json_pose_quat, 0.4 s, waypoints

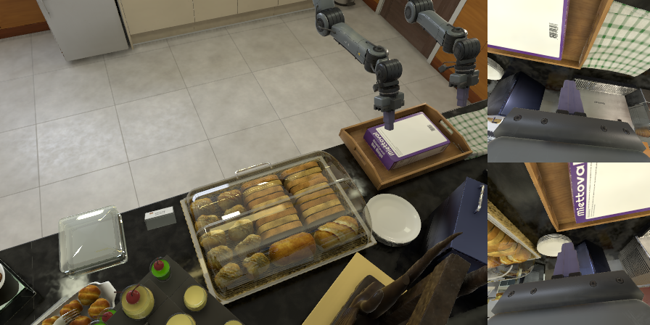R 748 -125 220, 52 6 -85, -10 100 1, 0. L 716 220 223, 53 6 -85, -10 100 1, 0. Base. Camera 1404 -907 1175, -55 18 -82, 28 96 2
{"right": {"position": [0.748, -0.125, 0.220], "rotation": [0.274, -0.045, 0.961, 0.018], "gripper": 0.000}, "left": {"position": [0.716, 0.220, 0.223], "rotation": [0.275, -0.045, 0.960, 0.016], "gripper": 0.000}, "base": [0.000, 0.000, 0.000]}

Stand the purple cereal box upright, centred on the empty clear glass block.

{"right": {"position": [0.747, -0.125, 0.126]}, "left": {"position": [0.716, 0.220, 0.129]}}
